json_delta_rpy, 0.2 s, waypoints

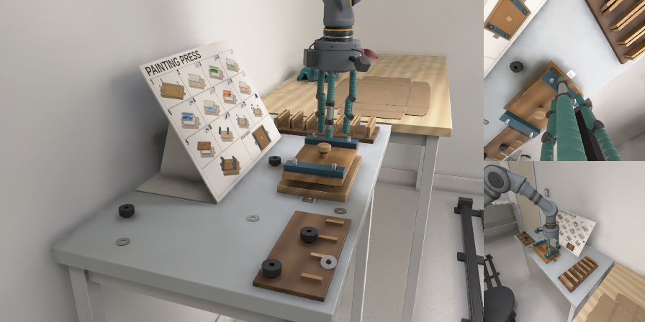R 562 -294 86, 0 2 -100, -1 -100 -2, 51. Base. Camera 386 721 416, 34 -86 -37, -93 -36 -2

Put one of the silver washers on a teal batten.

{"arm": {"position": {"x": 3.6, "y": 45.6, "z": 17.8}, "rotation": {"roll": 0.1, "pitch": 0.2, "yaw": 0.1}}, "base": {"forward": 0.0, "left": -0.2, "turn_left": 0.0}}
